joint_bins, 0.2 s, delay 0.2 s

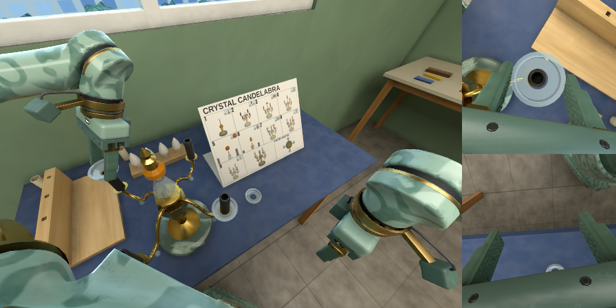R joints 94 42 -91 137 -130 109 0, 330 -142 177, 0 0 -100, -86 51 -1, 87. L joints 124 79 -108 130 -132 156 149, 264 369 270, -46 15 -88, 31 95 0, 57. Torso joints 309. Base. Head 21 48. Camera 151 28 563, 63 24 -74, 36 -93 0

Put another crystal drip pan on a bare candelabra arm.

128 128 128 128 128 128 128 201 127 128 128 128 128 126 129 109 128 128 128 128 128 128
